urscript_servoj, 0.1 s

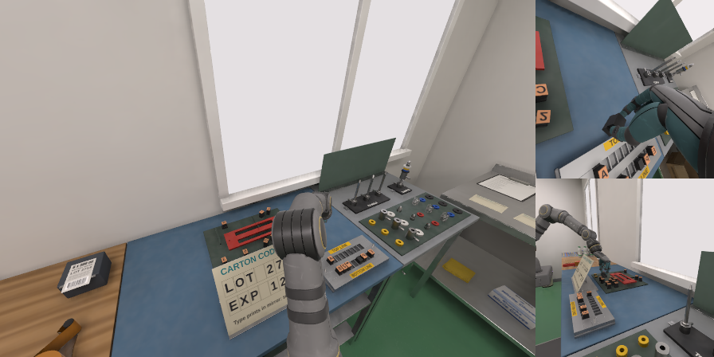R joints 9 35 -37 93 11 28 14, 457 -344 144, -8 4 -100, 51 -86 -7, 8, tips 14 25 104, 14 54 105, 6 37 53. Torso joints 587. Base. Head -26 31. Camera 20 118 743, 77 -38 -52, -45 -90 0
servoj([0.1629, 0.6039, -0.6424, 1.6297, 0.1999, 0.4841, 0.2400])
rq_move(229)
set_thumb([0.014, 0.025, 0.104])
set_index([0.014, 0.054, 0.105])
set_middle([0.006, 0.037, 0.053])
set_torso([0.587])
set_base([0.000, 0.000, 0.0000])
set_head([-0.4615, 0.5458])

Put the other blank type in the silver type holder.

servoj([0.7535, 0.5619, -0.1264, 1.6345, 0.3831, 0.3598, -0.5318])
rq_move(255)
set_thumb([0.016, 0.040, 0.099])
set_index([0.015, 0.039, 0.100])
